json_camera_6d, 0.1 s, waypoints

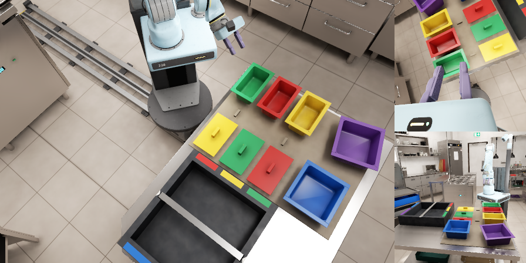R 126 -281 1028, 51 79 33, -76 60 -24, 32. Camera 1081, -6 -45 -89
{"arm": {"position": [0.126, -0.281, 1.028], "rotation": [0.390, 0.126, -0.912, -0.764, 0.597, -0.245], "gripper": 0.032}}

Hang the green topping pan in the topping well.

{"arm": {"position": [0.141, -0.281, 1.047], "rotation": [0.376, 0.155, -0.914, -0.799, 0.554, -0.235], "gripper": 0.032}}
